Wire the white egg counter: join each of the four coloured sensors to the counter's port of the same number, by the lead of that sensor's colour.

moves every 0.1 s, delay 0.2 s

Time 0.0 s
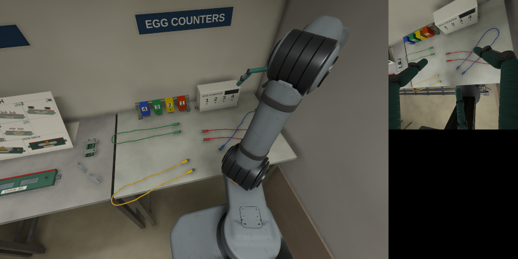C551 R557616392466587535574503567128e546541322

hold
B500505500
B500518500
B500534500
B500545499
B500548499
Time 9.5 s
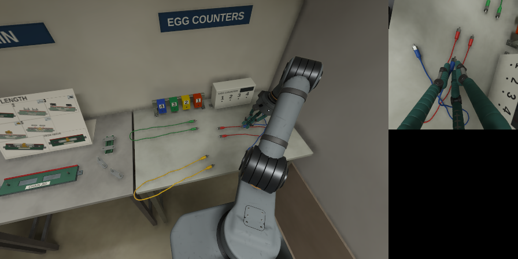C551 R569679408463593506412463531018e575574362

R508499518499518498500
R508499517499518499500
R508498517499518500500
R508498517500518502500
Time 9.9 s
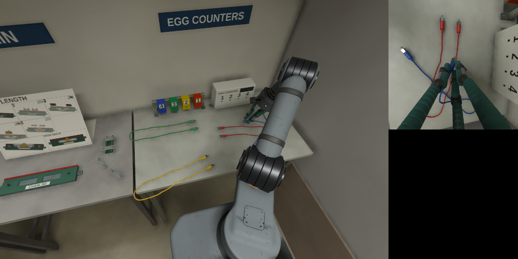C551 R573678415469594513423467555018e574575363

R508498518501518502500
R508498518501518503500
R508498518502518503500
R508499518503518504500
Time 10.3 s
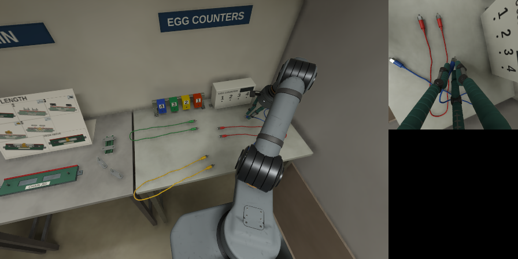C551 R576678423472594520442467574018e574577364

R508498518503518504500
R509498519504517504500
R508498519505517504500
R509499519506517505500
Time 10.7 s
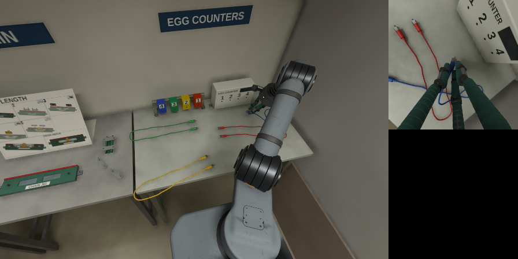C551 R580677431473591531467461586018e575579364

R509499520506517505500
R509500521507517504500
R507503522507516503500
R506507522508516503500
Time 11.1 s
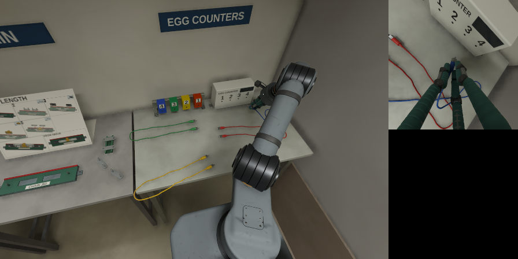C551 R584676441477586546496452588018e575582365

R504510522508516503500
R502513518506513502500
R500513513505509501500
R500508507503505500500
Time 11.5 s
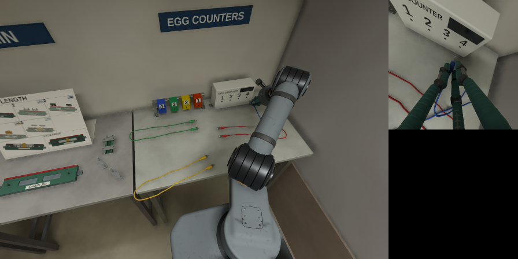C551 R586679449484580558517444581018e574585366

hold
hold
hold
hold
